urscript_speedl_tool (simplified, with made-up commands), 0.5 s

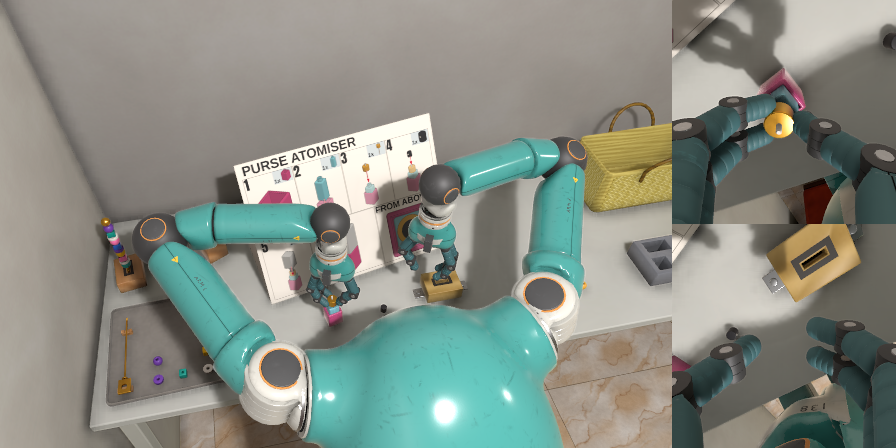R 164 904 709, 0 100 0, 95 0 -32, 31, tips 0 -25 145, 12 23 147, -12 24 147. L -29 956 670, 0 100 0, 96 0 -29, 10, tips 0 13 144, 12 -14 146, -12 -14 146. Base. Camera 1034, -2 73 68, 100 3 0

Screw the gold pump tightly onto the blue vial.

right: speedl(in_tool([0.001, -0.001, 0.000, 0.00, 0.00, 0.00]), a=5)
right: rq_move(192)
right: set_thumb([0.000, 0.000, 0.000])
right: set_index([0.000, 0.000, 0.000])
right: set_middle([0.000, 0.000, 0.000])
left: speedl(in_tool([-0.004, 0.000, 0.000, 0.00, 0.01, 1.70]), a=5)
left: rq_move(255)
left: set_thumb([0.000, 0.000, 0.000])
left: set_index([0.000, 0.000, 0.000])
left: set_middle([0.000, 0.000, 0.000])
set_base([0.000, 0.000, 0.000])
